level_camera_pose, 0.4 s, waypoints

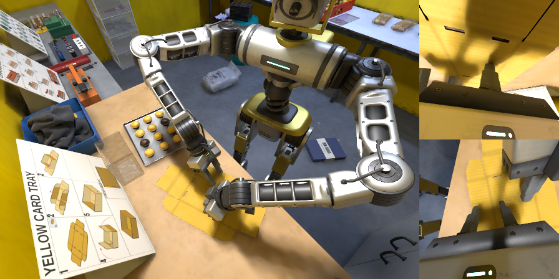R -7 647 342, 39 86 -31, -48 -10 -87, 44. L -37 671 252, -46 86 23, -49 -3 -87, 0. Base. Camera 689, -3 79 62, 100 4 0
R498662335539586469452490413044 L491668313454586523451497413000 B500500500

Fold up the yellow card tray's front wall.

R503668340540586469452490413044 L491671314456587523451498413000
